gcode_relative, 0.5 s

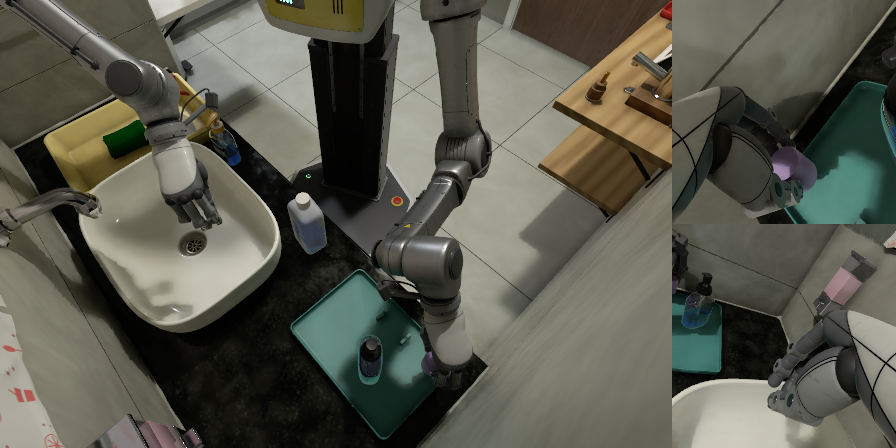R 565 -30 247, 9 18 -98, 83 53 18, 3, tips 17 41 134, 26 60 135, 7 60 135, -11 44 72. L 628 428 73, 0 0 -100, -77 -64 0, 31, tips 15 -28 134, 26 -75 135, 7 -74 135, -11 -46 60. Base. Camera 844 350 856, -47 -22 -85, -36 93 -4

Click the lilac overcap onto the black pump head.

T2 G91 G1 X16.6 Y-51.8 Z89.9 A0.1 B-0.2 C-12.6 S15.5
T2 M100 (thumb) 1.9 -9.4 -5.0
T2 M100 (index) -0.8 4.5 -1.7
T2 M100 (middle) -0.7 3.4 -1.2
